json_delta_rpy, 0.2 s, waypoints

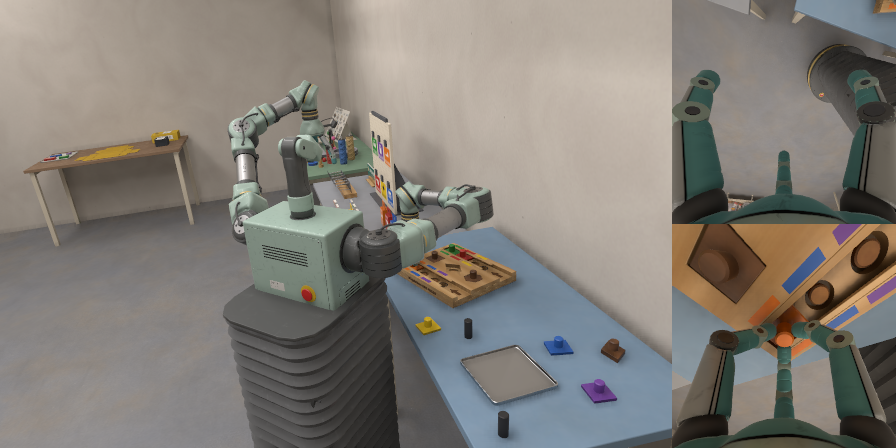R 492 -63 878, 0 0 -100, -98 18 0, 21, tips 0 -19 146, 17 9 147, -15 9 147. L 502 318 1215, 0 0 -100, 0 -100 0, 142, tips 0 82 147, 71 -41 147, -71 -41 147. Base. Camera -870 -787 1648, 74 56 -37, 57 -82 -11

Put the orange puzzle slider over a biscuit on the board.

{"right": {"position": {"x": -0.1, "y": 0.1, "z": -0.2}, "grip": 0.21, "thumb": {"thumb_x": 0.0, "thumb_y": -5.1, "thumb_z": 0.0}, "index": {"index_x": 4.5, "index_y": 3.0, "index_z": -0.5}, "middle": {"middle_x": -5.5, "middle_y": 3.0, "middle_z": 0.0}}, "left": {"position": {"x": -0.1, "y": 0.1, "z": 0.1}, "rotation": {"roll": 0.1, "pitch": -0.1, "yaw": 0.0}}, "base": {"forward": 0.1, "left": 0.2, "turn_left": 0.0}}
